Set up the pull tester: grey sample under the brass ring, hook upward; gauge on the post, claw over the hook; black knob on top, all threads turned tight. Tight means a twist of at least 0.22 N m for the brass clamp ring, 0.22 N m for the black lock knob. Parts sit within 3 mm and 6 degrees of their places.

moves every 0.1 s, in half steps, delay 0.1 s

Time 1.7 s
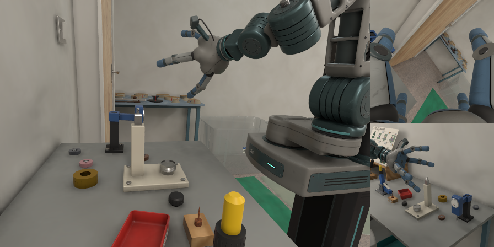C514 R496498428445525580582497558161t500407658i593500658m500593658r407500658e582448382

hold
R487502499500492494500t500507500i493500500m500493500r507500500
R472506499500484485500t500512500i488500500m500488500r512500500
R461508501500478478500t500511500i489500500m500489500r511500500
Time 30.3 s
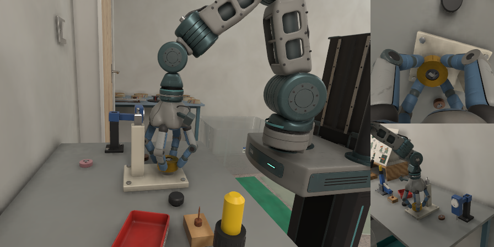C514 R486561389500600500404500527047t500467656i533500657m500533657r467500657e542450390

R499496502500528500500
R499496502500536500500r542500474
R499496502500538500500
R499496502500540500500
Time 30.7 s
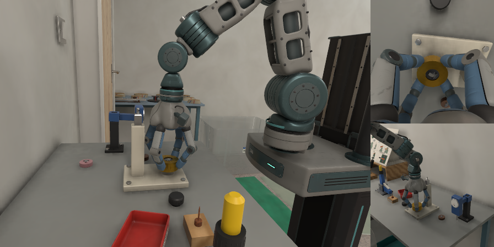C514 R486561389500600500412499548047t500467656i533500657m500533657r467500657e543450389

R499496502500538500500
R499496502498530499500
R500500500500490500500
hold
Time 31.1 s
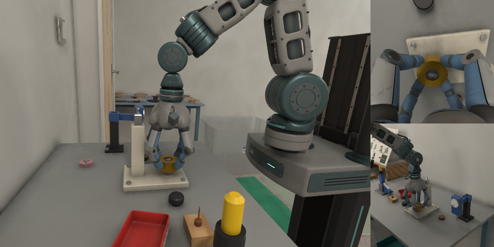C514 R486561389499600500417499556047t500467656i533500657m500533657r467500657e543450389

hold
hold
hold
R500498500t500516493i474500488m500474488r525500488
Rt500501499i497500499m500497499r502500499
